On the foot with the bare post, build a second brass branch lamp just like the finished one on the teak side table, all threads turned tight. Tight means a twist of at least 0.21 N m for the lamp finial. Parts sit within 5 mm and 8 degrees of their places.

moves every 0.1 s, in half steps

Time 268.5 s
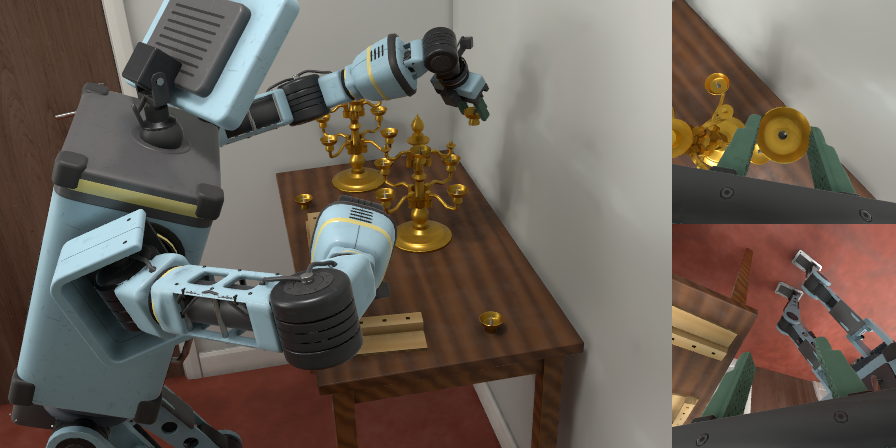C530 R480712521473595516439496421060e483648437 L563680666540582541571501429045e469662653

L467538608501474502500
L469570585501474502500e479528531
L472578554501478502500e480532527
L478560526500484500500
L488532507
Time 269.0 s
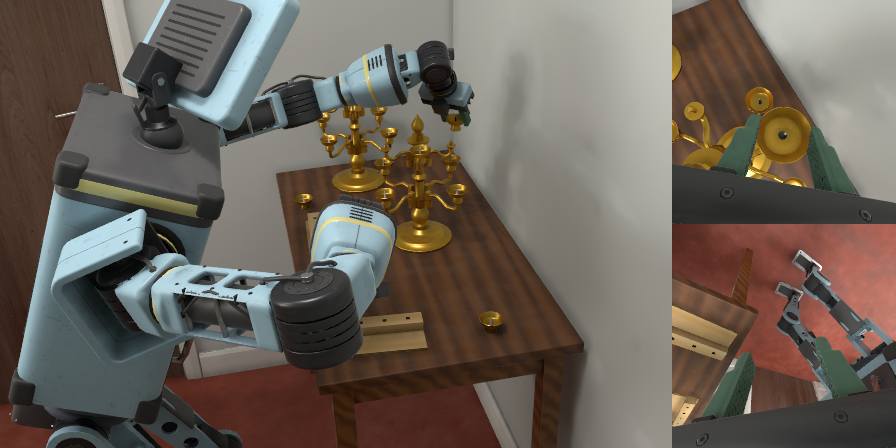C530 R480711521473595516439496421060e483648437 L556694686530582548584502446045e464668659

hold
L500500500
hold
L499500498
L495504494
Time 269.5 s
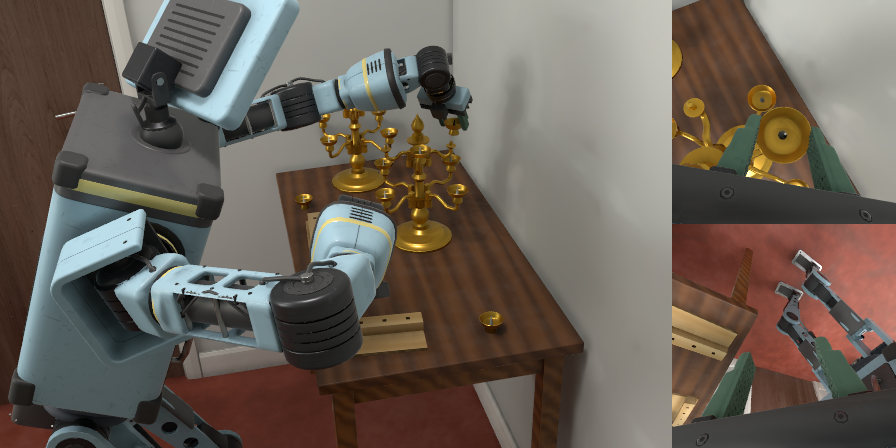C530 R480712521473595516439496421060e483648437 L555696685529582548584502446045e464669660

L491510489
L493512488
L494512489498500501500
L495512494
L497510497
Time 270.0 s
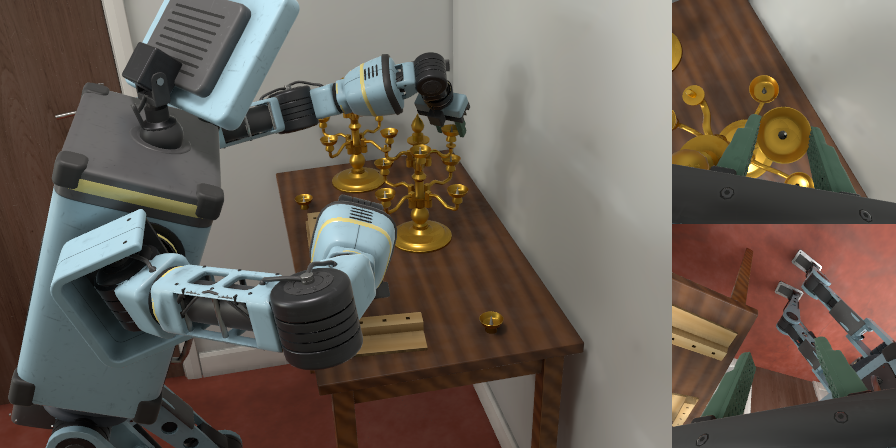C530 R480712521473595516439496421060e483648437 L553699683529583548584502446045e462672662

L500508500
L500506500
hold
hold
hold
L500508500
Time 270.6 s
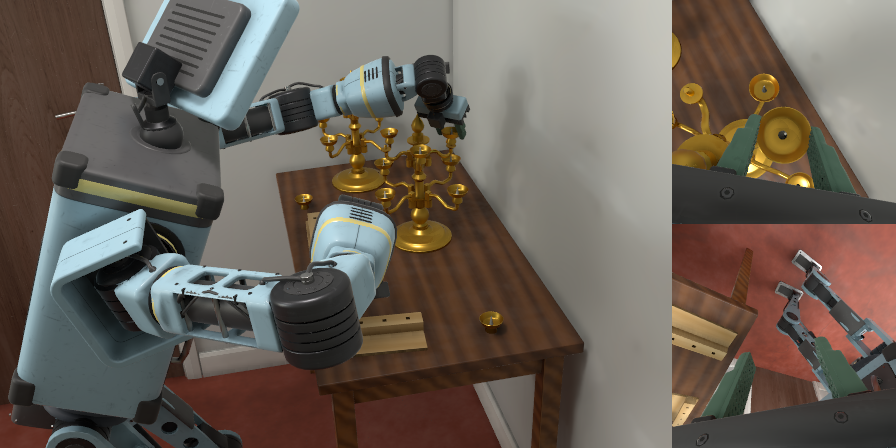C530 R480712521473595516439496421060e483648437 L553701683529583548584502446045e462672662

L500514500
hold
L500502500
hold
hold
L500502500500500500514
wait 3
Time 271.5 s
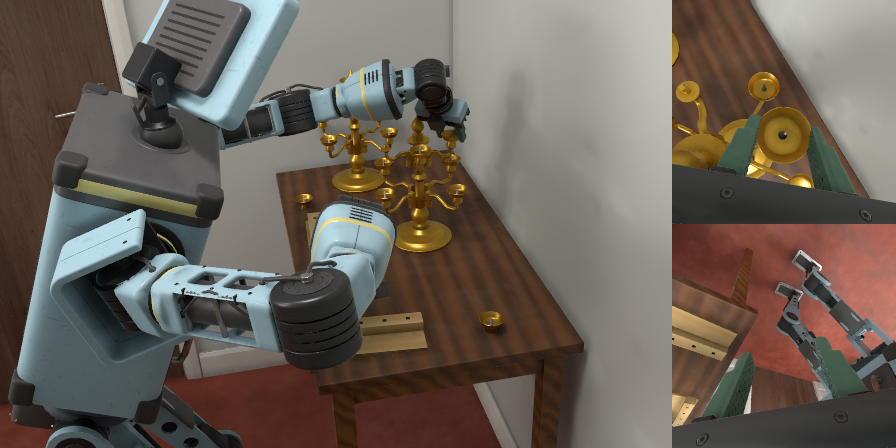C530 R480712521473595516439496421060e483648437 L553702683529583548584502446045e462673662

hold
hold
hold
L500498500
L496486493
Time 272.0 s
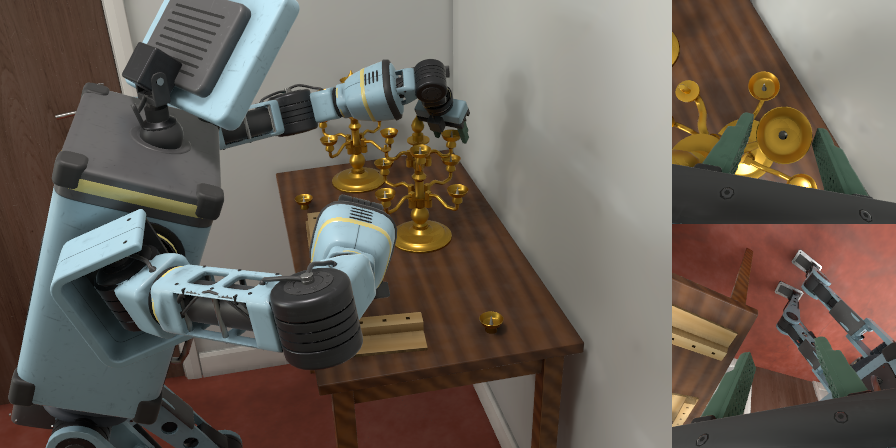C530 R480712521473595516439496421060e483648437 L553703683529583548584502446059e462673662

L490466482
L485450466500504500500
L483442452498510501500
L488448426497518503500
L498468398494530505500e506488495
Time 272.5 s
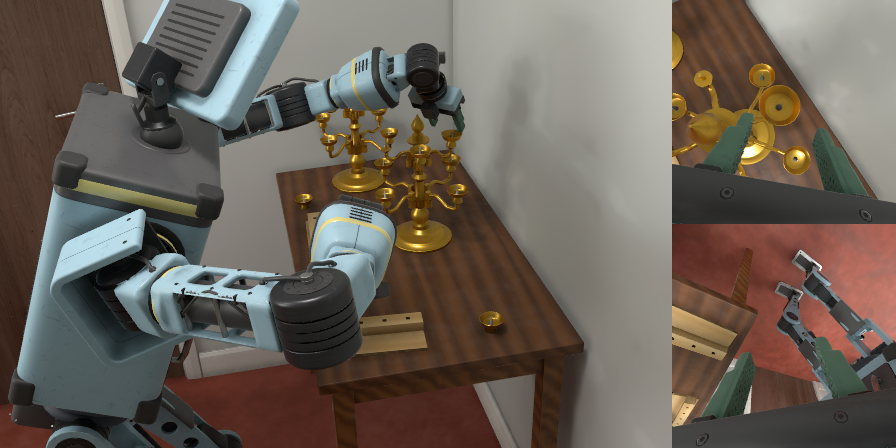C530 R480712521473595516439496421060e483648437 L550692675531583546581502442059e461670664

L504494377494538505509e511500488
L509514373494540505500e516512482
L510530375492538506500e520520473
L513544378494538508500e521524469
L514552382494540505500e521524469
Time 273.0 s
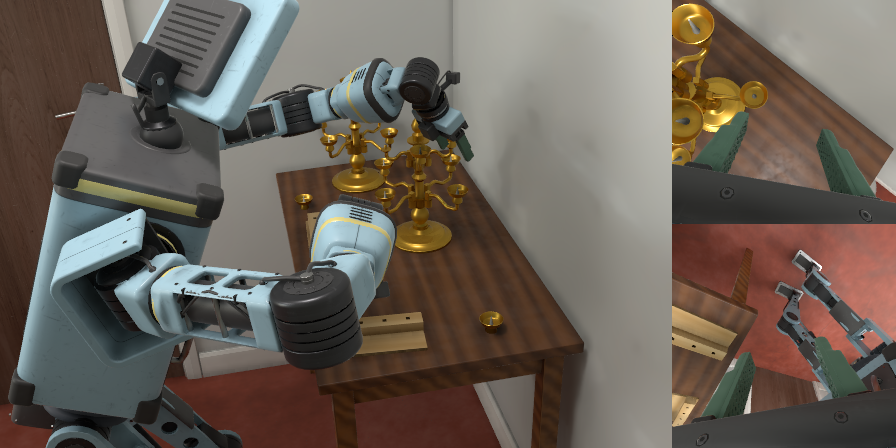C530 R480712521473595516439496421060e483648437 L551694639540587528554502416068e465673658

L512566386495540507500
L511568392495540507500
L511578397496540508500
L512586405496538508500
L510590409496538508500
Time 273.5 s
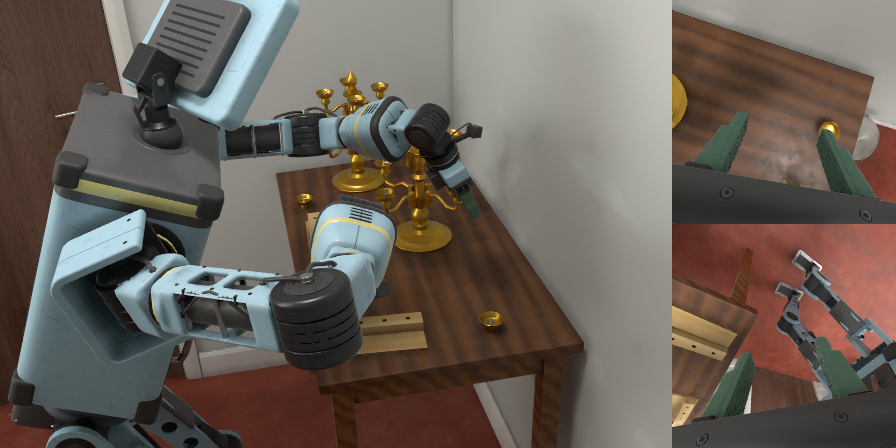C530 R480712521473595516439496421060e483648437 L554714610541591510520502402068e470683648

L509596414496540508500
L509598420496540508500
L510602427498538507500e509532451
L512604436499538506500e509530448
L510594450499534506500
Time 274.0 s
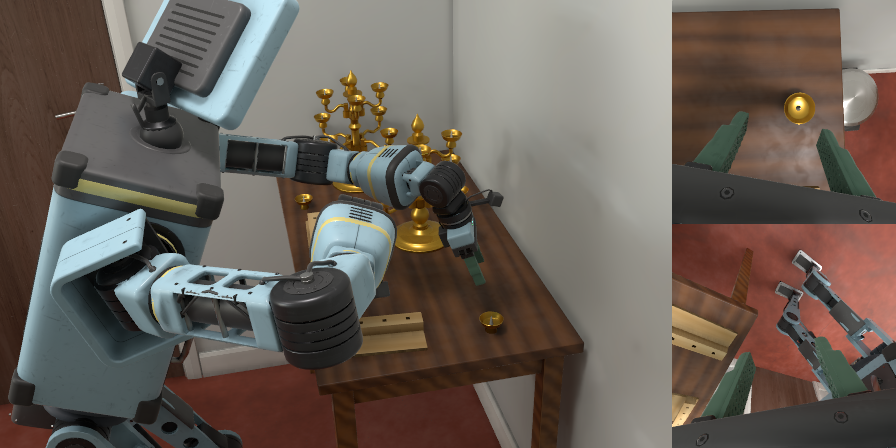C530 R480712521473595516439496421060e483648437 L556741590535594495484501401068e472693634

L509576467499526506500
L509546482500516503500
L503522495
L500506500500502500500
hold
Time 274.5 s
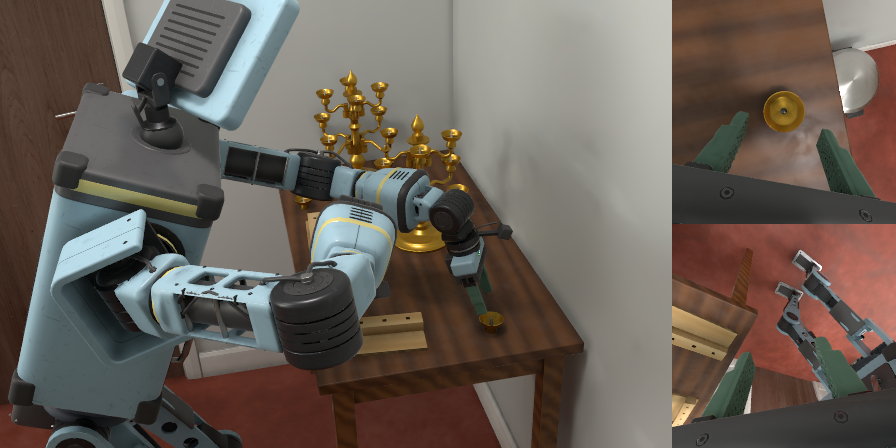C530 R480712521473595516439496421060e483648437 L558752585531595491471500404068e473696627

hold
L506518498
L512538495
L516550494
L517550496
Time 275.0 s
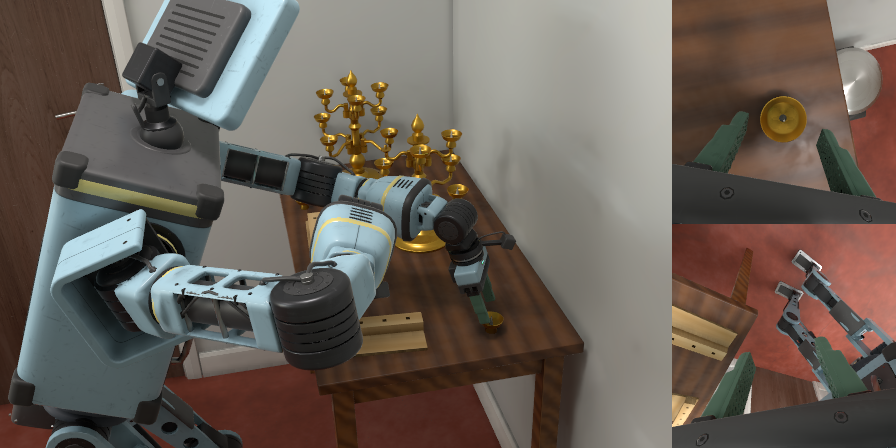C530 R480712521473595516439496421060e483648437 L560759584531595491471500404068e474698621

L513540497
L506526498
hold
L500504500
hold
L501500502500500500460
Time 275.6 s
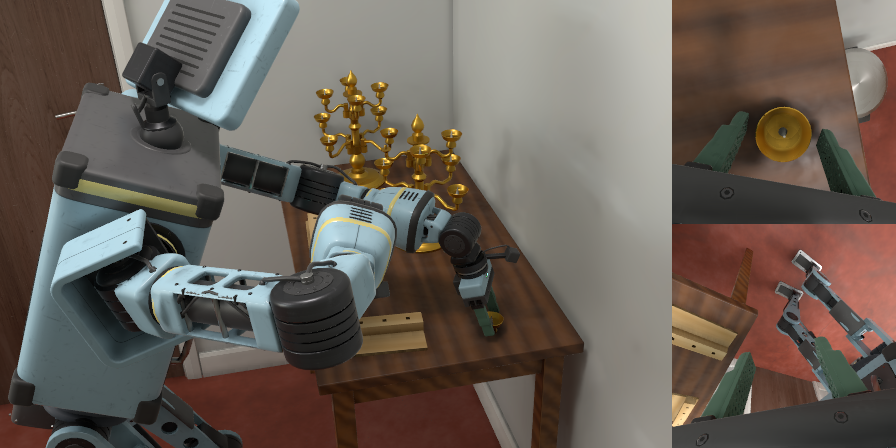C530 R480712521473595516439496421060e483648437 L562765583531595491471500404068e474699615

L500500500500500500460
L500500500500500500460
L500500500500500500460
L500500500500500500490
L500500500500500500490
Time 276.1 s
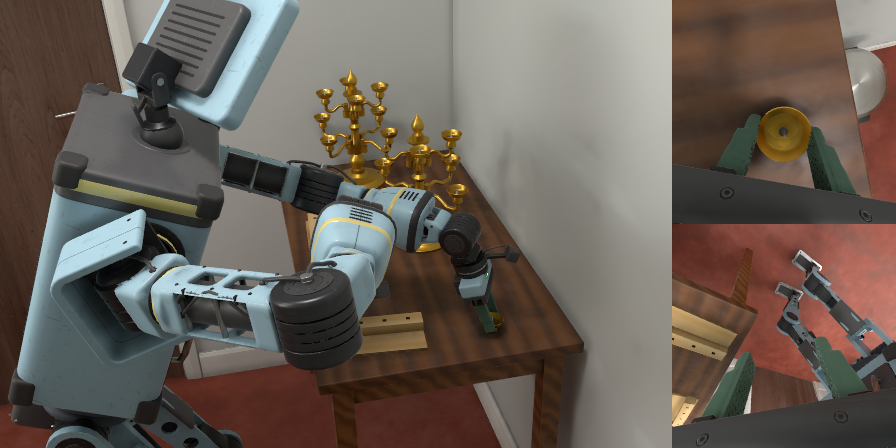C530 R480712521473595516439496421060e483648437 L562765584531595491471500404046e474699615

L500500500500500500490
hold
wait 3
L500474500
L500446503
L496414514
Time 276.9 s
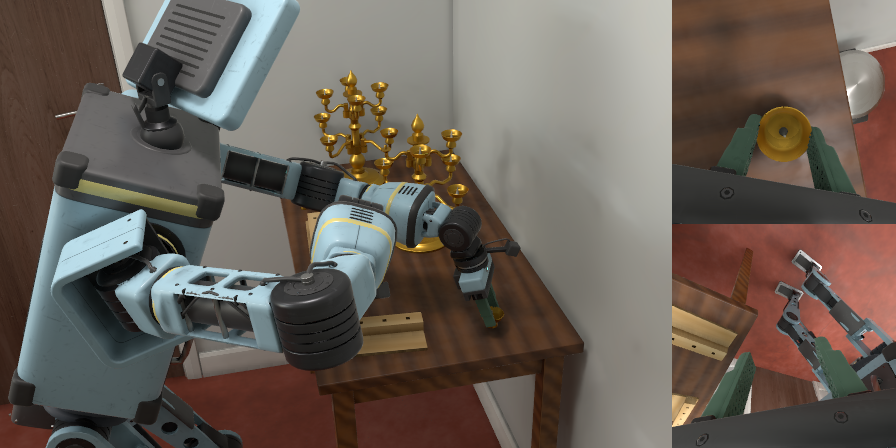C530 R480712521473595516439496421060e483648437 L562760584531594491471500404045e474697618

L488396523e501464567
L484384534500498500500e499456574
L479386541e493458570
L476388549500498500500e489460569
L472390554500496500500e485458567
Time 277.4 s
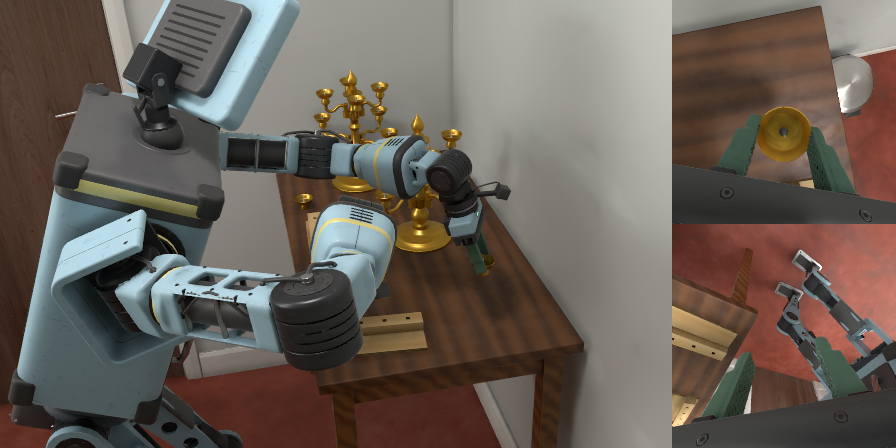C530 R480712521472595516439496421060e483648437 L557731593532594492472501404045e473687637

L469396562
L465400568500498500500
L463406575500498500500
L460412580500498500500
L457418585500498500500
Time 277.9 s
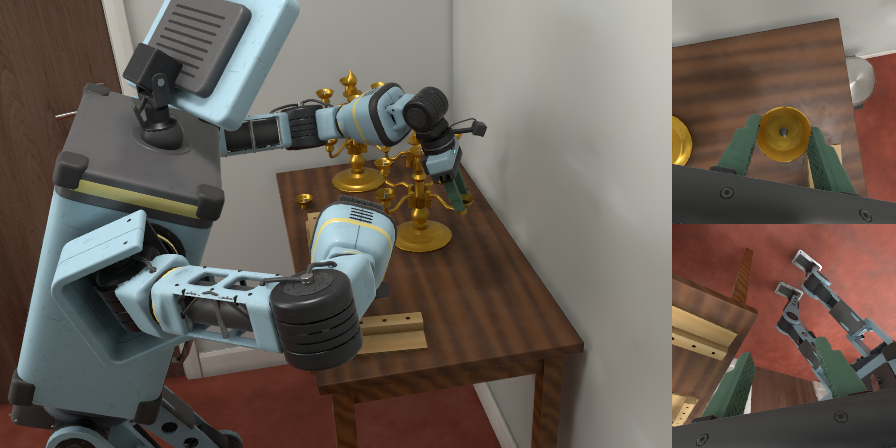C530 R480712521472595516439496421060e483648437 L548705612533594493474502403045e467678654

L455424590500498500500
L453432594500496500500e452468561
L451440598e446472560
L449450602500498500500e442478559
L448460606500498500500
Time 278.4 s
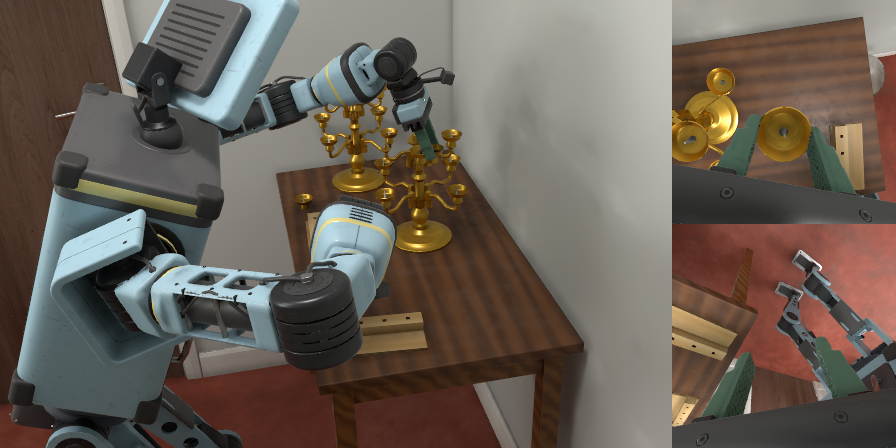C530 R480712521472595516439496421060e483648437 L535688637534594494477502403045e454671671

L447468609499498498500
L446480610499498498500
L446496610500496500500
L447510609
L455528605500498500500
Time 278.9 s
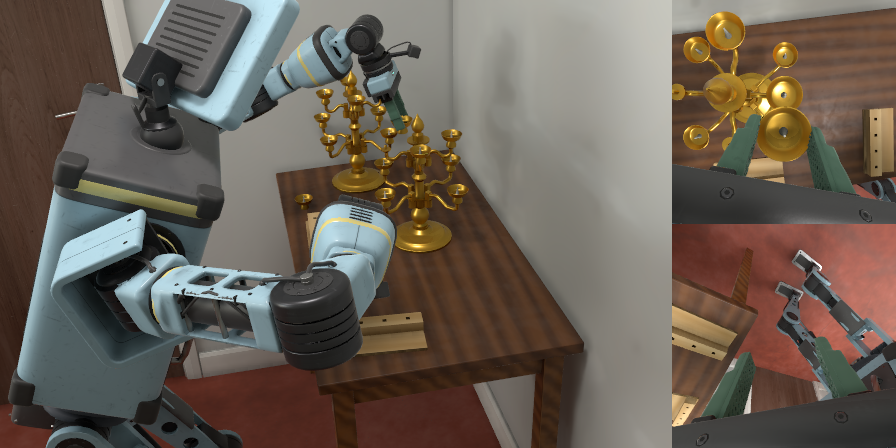C530 R480712521473595516439496421060e483648437 L521685667535594494479502402045e435670684

L463546596500498500500e434506527
L480552566502498499500
L497548534
L502532512
L503510503
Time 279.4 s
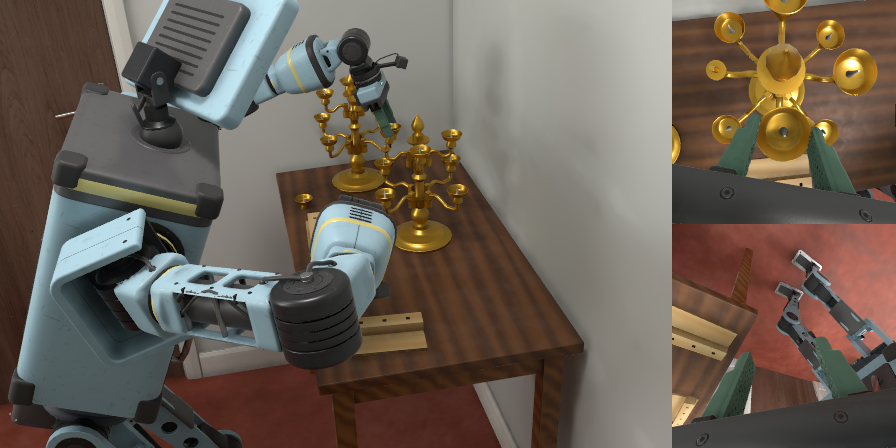C530 R480712521472595516439496421060e483648437 L517696682535593495480502402045e425673688

L500500500
hold
L497500500
L491504502
L484510503
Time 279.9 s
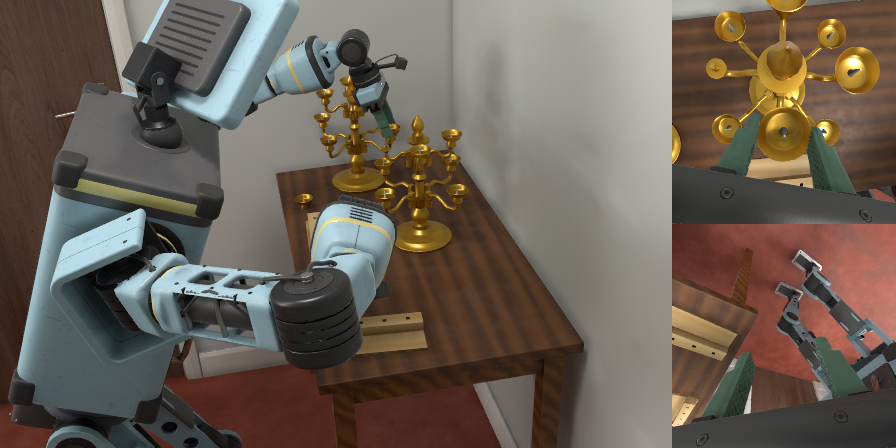C530 R480712521473595516439496421060e483648437 L516697682535593495480502402045e424673688

L483512501
L486512502
L491510502498500501500
L498510501
L500508500
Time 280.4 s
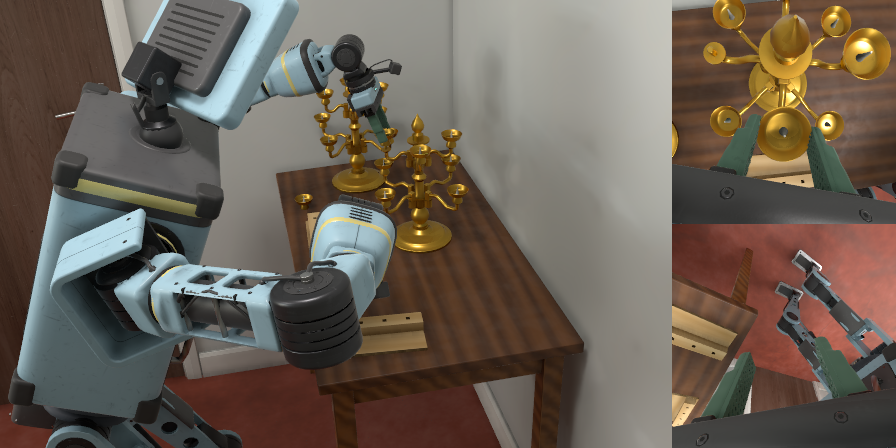C530 R480712521473595516439496421060e483648437 L513700683535593494480501402045e421673689

L500508500
hold
hold
hold
L500506500
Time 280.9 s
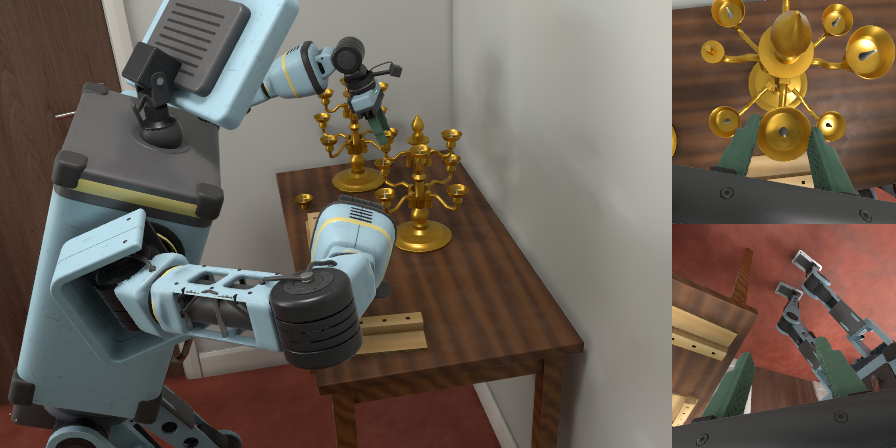C530 R480712521473595516439496421060e483648437 L513701683535593494480501402045e421674689

L502512499
L500512500
L500504500
hold
hold
L500500500500500500514
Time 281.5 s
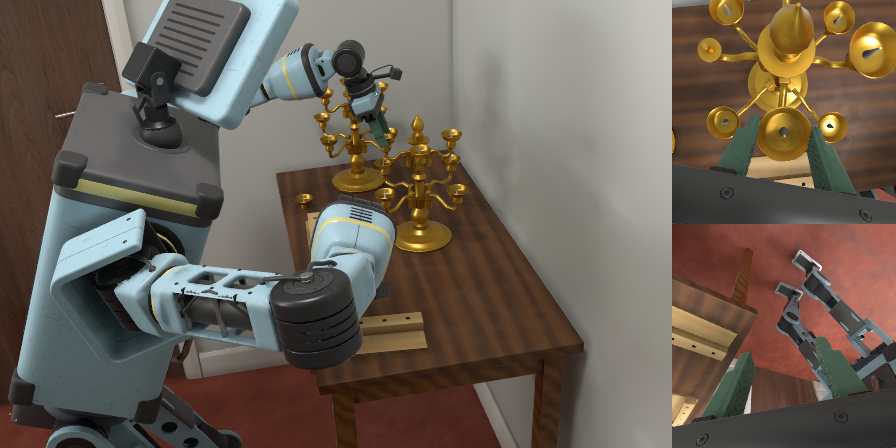C530 R480712521473595516439496421060e483648437 L514703683535593494480501402045e420674689

hold
hold
hold
L496486501
L486462502
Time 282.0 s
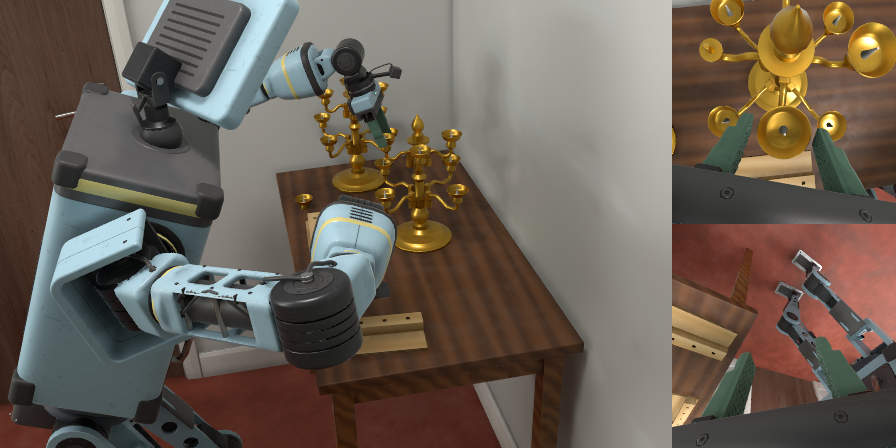C530 R480712521472595516439496421060e483648437 L513701683535593494480501402059e420674689

L470444501500496500500
L453440500500492500500
L429462499500484500500
L399498498500474500500
L383532501498470501509
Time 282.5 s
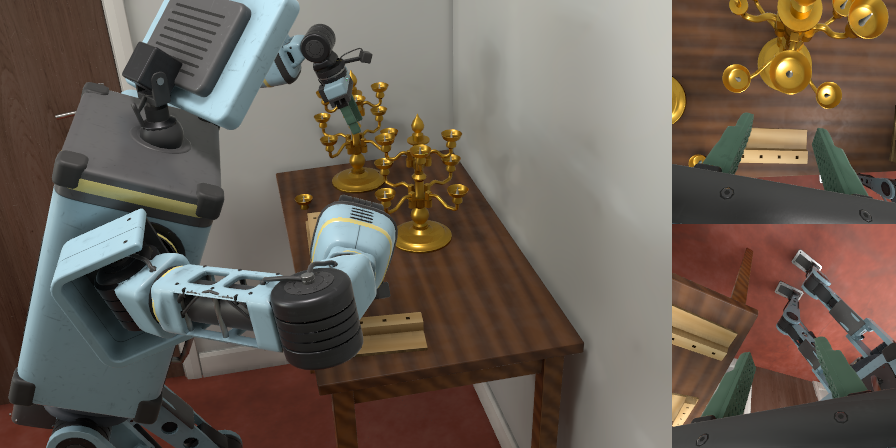C530 R480712521472595516439496421060e483648437 L494694683536593500495502400059e406668692

L383552509497468503500
L390566521498468504500e374446485
L399574532500468503500e390454477
L409580544498468501500e410458473
L420584556498468501500
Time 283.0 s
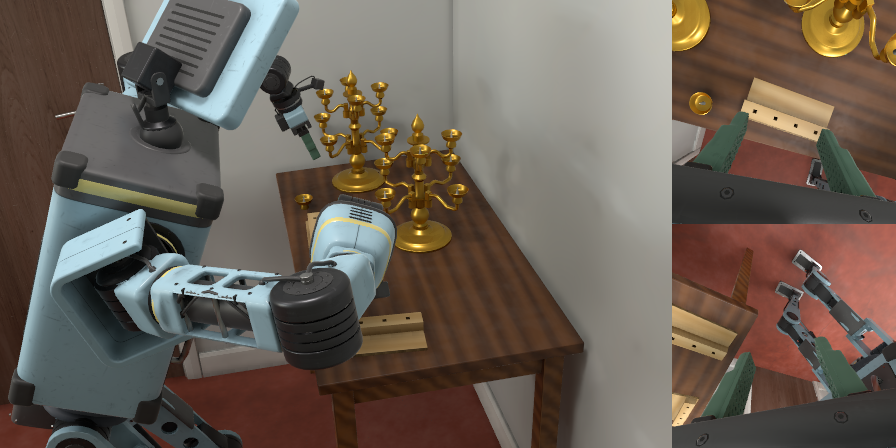C530 R480712521473595516439496421060e483648437 L467713692533594509525500403068e374655689

L431588568497468503500
L445586577498468501500
L455588584498468501500
L464590588501468502500
L473590590501468502500
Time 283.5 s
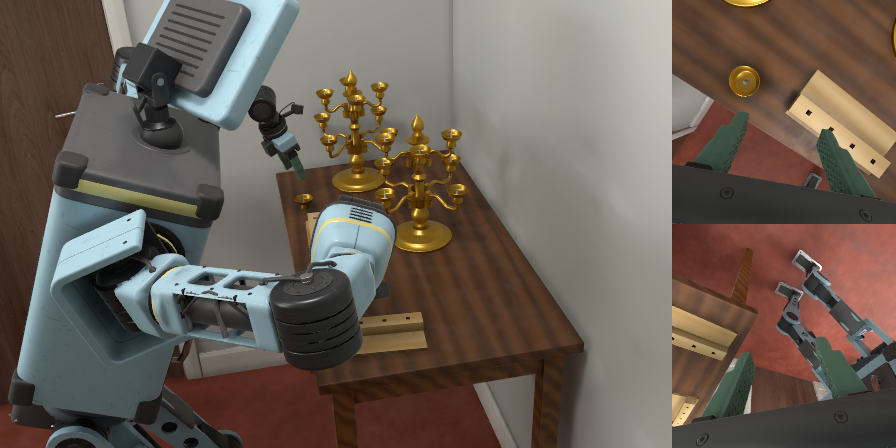C530 R480712521473595516439496421060e483648437 L455737713528595516553499415068e371652687

L485588591498468501500
L494580578498472501500
L501566554500478500500
L504544530502486499500
L505520512
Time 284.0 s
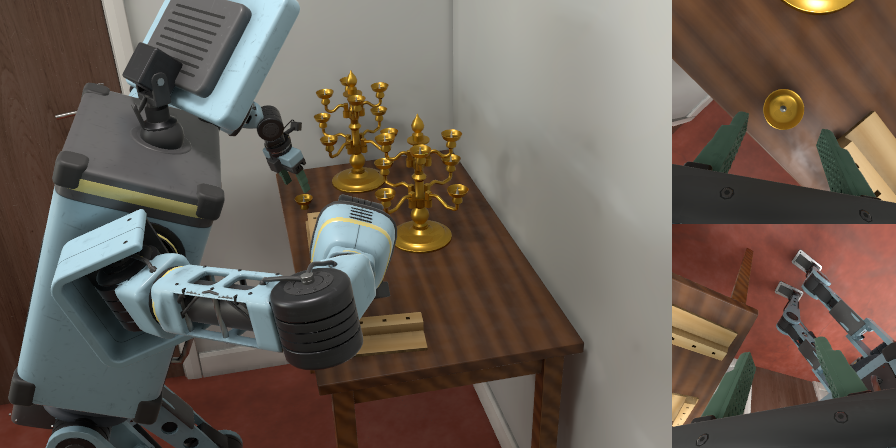C530 R480712521473595516439496421060e483648437 L454754729524595520568498427068e381660691

hold
hold
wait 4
L501498502
hold
hold
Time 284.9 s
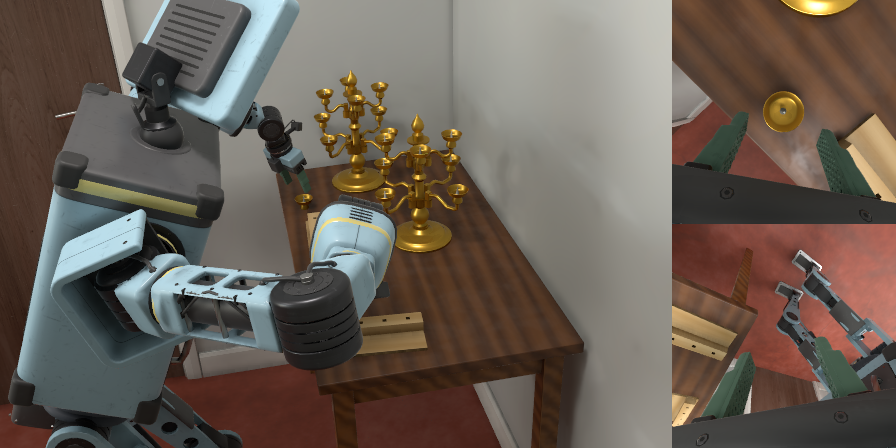C530 R480712521473595516439496421060e483648437 L455754729524595521568498427068e381661691

hold
L504520502
L508540506
L512552511500500503500
L513552513
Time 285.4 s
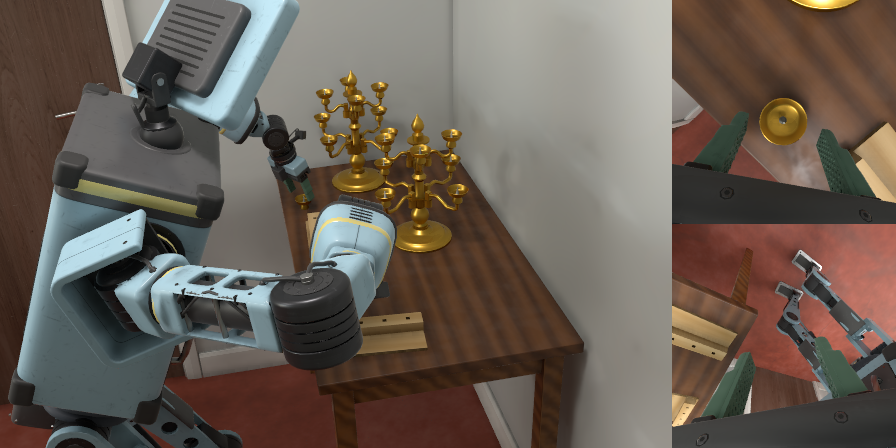C530 R480712521473595516439496421060e483648437 L457762731523595520568499427068e386665692

L509542508
L505526506
L503510503
hold
L500500500
L500500500500500500460
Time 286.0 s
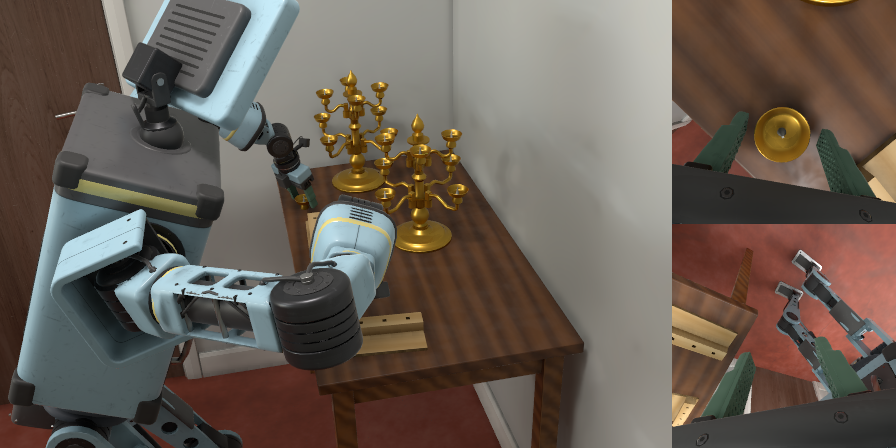C530 R480712521473595516439496421060e483648437 L458767732523595521568499427068e390669692

L500500500500500500460
L500500500500500500460
L500500500500500500460
L500500500500500500490
L500500500500500500490
L500500500500500500490
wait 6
L498500501
hold
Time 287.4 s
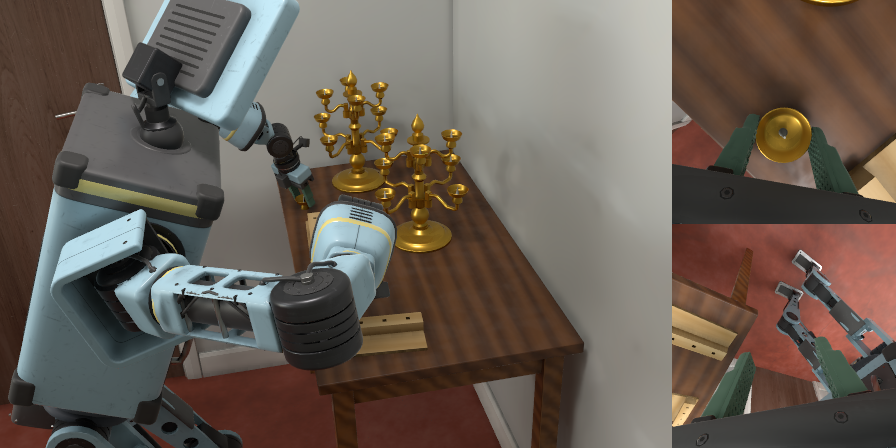C530 R480712521473595516439496421060e483648437 L458767732523595520568499427048e390669692

hold
hold
L502476499500502500500
L507448496
L529422491500504500500
L551410483499506498500
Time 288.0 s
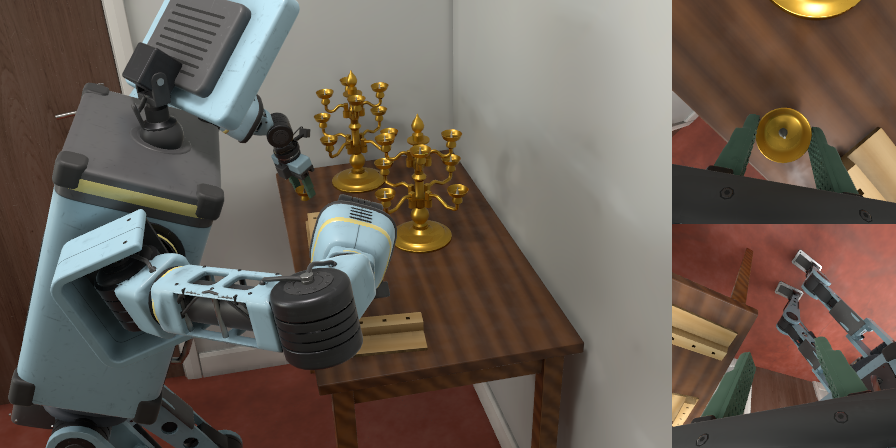C530 R480712521473595516439496421060e483648437 L460757731524595520567499426048e387665692

L569408479497508500500
L579410479498508501500
L585414477498508501500
L585416477500508500500
L589418476499508498500
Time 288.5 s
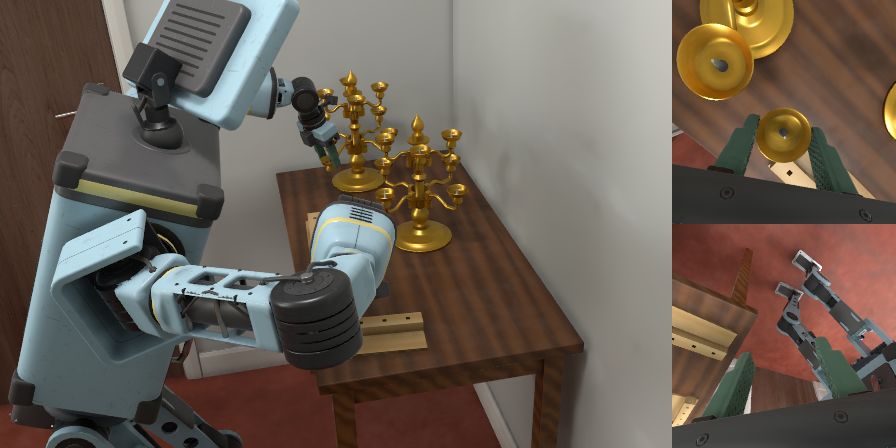C530 R480712521473595516439496421060e483648437 L480733725525595517561498421048e394667693

L590420477499508498500e571514501
L593422475498508501500
L595422473500508500500
L595430473500508500500
L596430475500508500500
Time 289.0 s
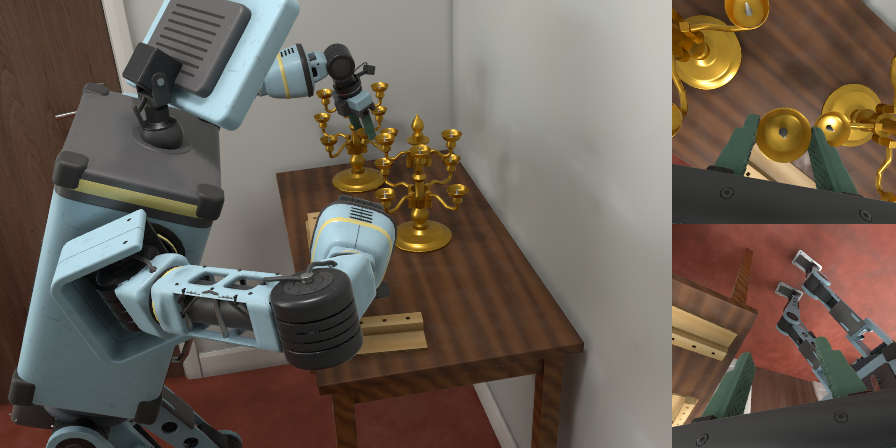C530 R480712521473595516439496421060e483648437 L505712718526595514555498416048e417670690

L598432471498506501500
L598436468500506500500
L601444465500508500500
L597456464500508500500
L574482464500506500500
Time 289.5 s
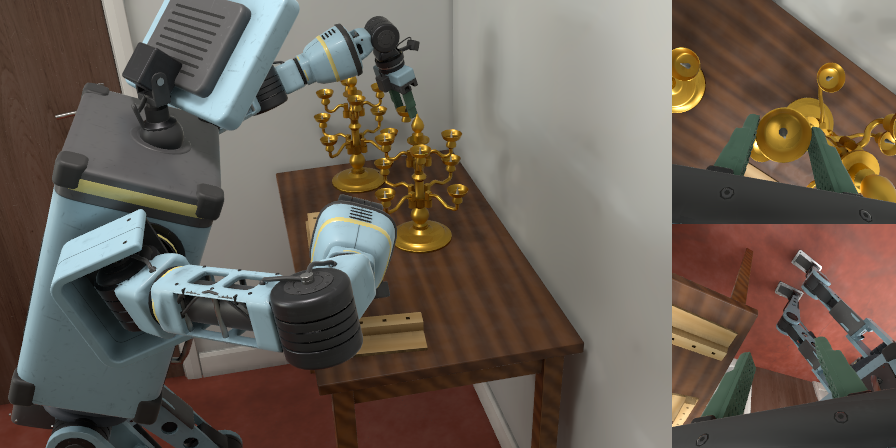C530 R480712521473595516439496421060e483648437 L531696709526596511549497413048e447664677

L548506470502504499500
L523512486
hold
L500500500
hold
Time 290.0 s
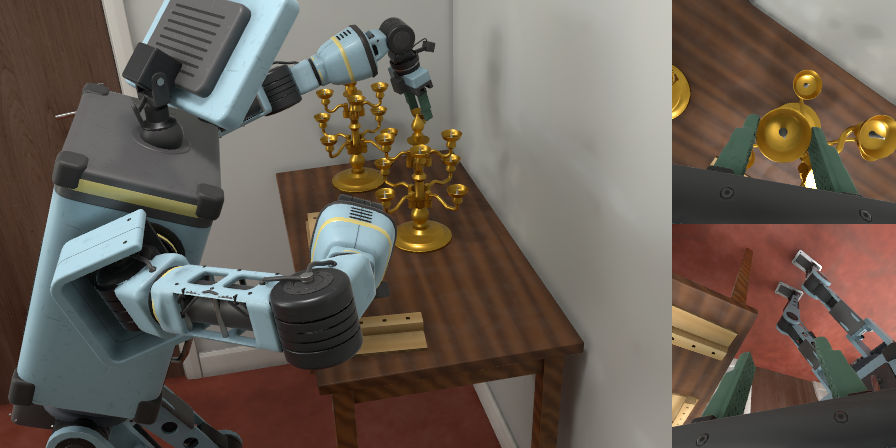C530 R480712521473595516439496421060e483648437 L537696705527596511548497412048e452663672

hold
hold
L492504496e485500513
L485510492499500498500
L482512491
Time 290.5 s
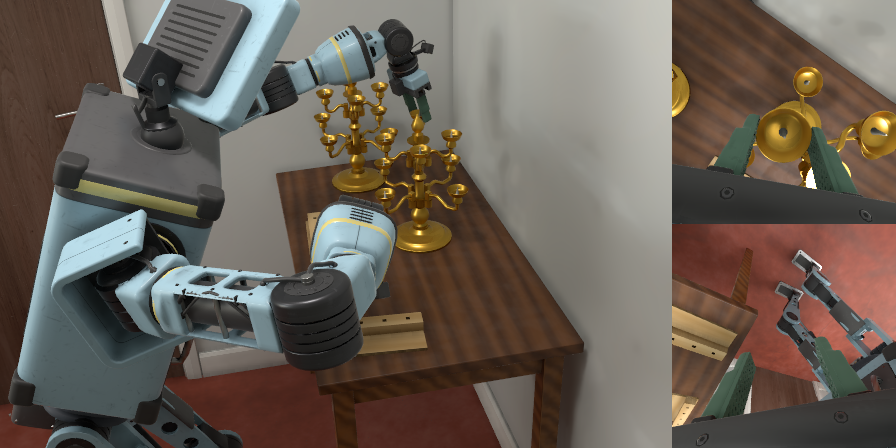C530 R480712521472595516439496421060e483648437 L536698704527595511548497412048e449664675

L485512492
L492510494
L497510497
L500508500
L500508500
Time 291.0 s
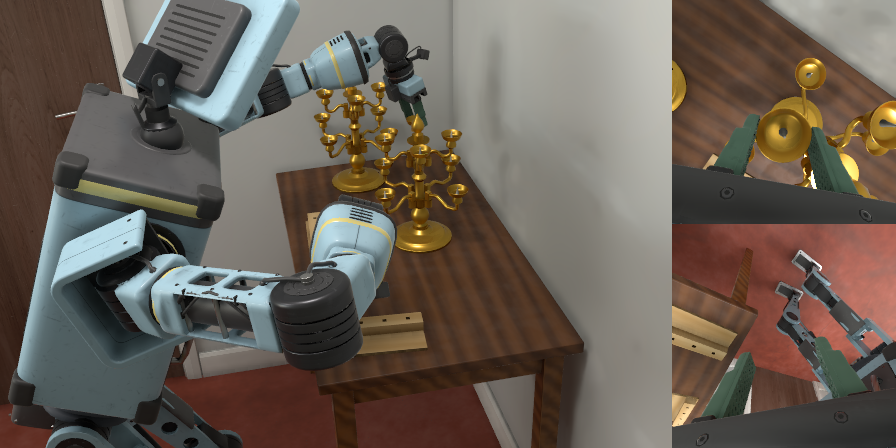C530 R480712521473595516439496421060e483648437 L534700702528595511547496412048e446667677

L500504500
hold
hold
hold
L500506500
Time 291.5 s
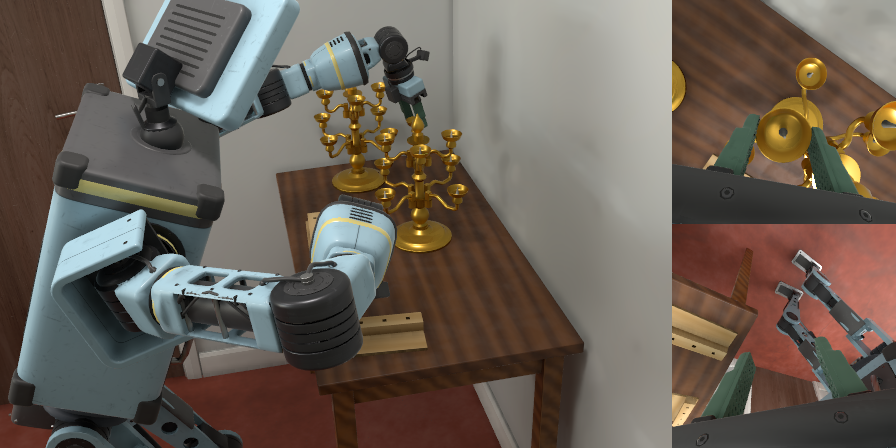C530 R480712521473595516439496421060e483648437 L534701703528595511547496412048e446667677

L500514500
hold
hold
hold
L500502500500500500511
hold
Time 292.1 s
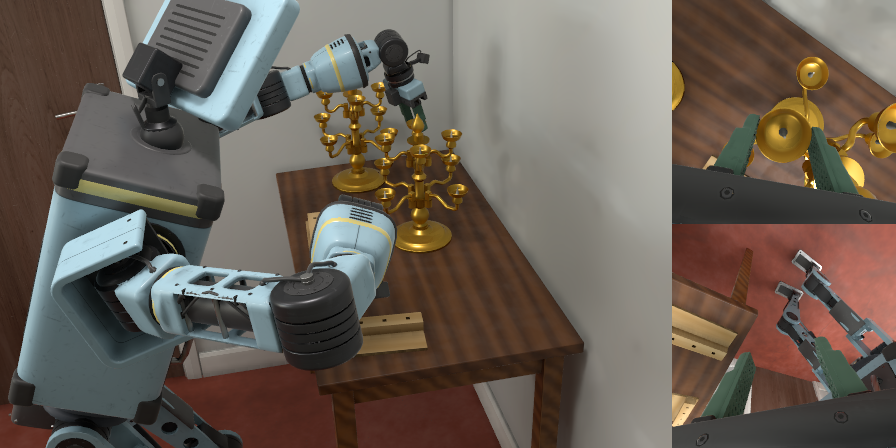C530 R480712521473595516439496421060e483648437 L534703703528595511547496412052e446668677

hold
hold
L496488498
L491464495
L482438494500502497500
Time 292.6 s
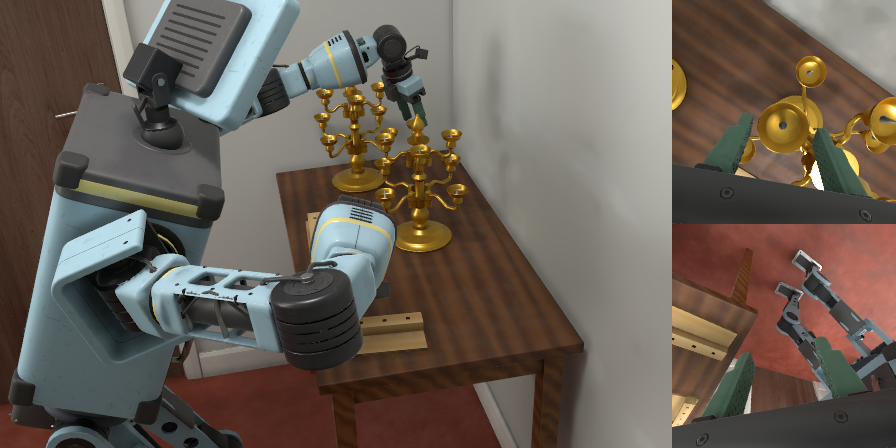C530 R480712521472595516439496421060e483648437 L533698702528595511547496412059e445667678

L473420496503506495500
L460414508508512488500
L438418526510518481500
L416434543512522477500e383490550
L404460556512524474500e364502546
